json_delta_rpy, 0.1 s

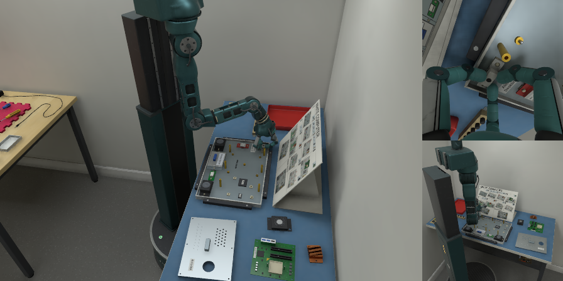R 267 253 20, -4 -5 -100, -84 -53 6, 16, tips 0 -19 135, 13 8 134, -13 7 134. Base. Camera 988 -775 1043, -57 55 -62, 72 69 -5

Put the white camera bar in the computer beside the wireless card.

{"arm": {"position": {"x": -0.5, "y": -0.2, "z": -2.8}, "rotation": {"roll": 0.0, "pitch": 0.2, "yaw": 0.0}, "grip": 0.01, "thumb": {"thumb_x": 0.0, "thumb_y": 1.5, "thumb_z": -1.0}, "index": {"index_x": -2.0, "index_y": -1.5, "index_z": -1.7}, "middle": {"middle_x": 1.5, "middle_y": -1.0, "middle_z": -1.6}}}
